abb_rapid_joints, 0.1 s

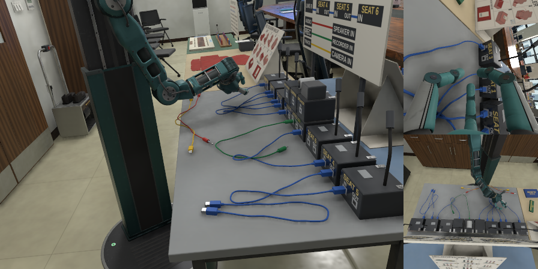R joints -84 15 91 48 -90 18, -9 525 76, -35 81 -48, 70 57 44, 30, tips 0 -23 153, 20 11 153, -20 12 152. Torso joints 648. Base. Camera 1131 -271 508, -81 40 -43, 49 87 -10
MoveAbsJ [-83.7,14.6,91.0,47.6,-90.5,18.0], vmax, fine, tool0;
g_MoveTo 29.8;
Set_thumb [0.0,-23.1,152.6];
Set_index [19.8,11.4,152.6];
Set_middle [-20.5,11.8,152.2];
Set_torso [647.6];
Set_base [0.0,0.0,0.0];

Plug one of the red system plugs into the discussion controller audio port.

MoveAbsJ [-84.2,14.4,91.5,47.6,-90.9,18.0], vmax, fine, tool0;
g_MoveTo 29.9;
Set_index [19.5,11.2,152.4];
Set_middle [-20.5,11.5,152.3];
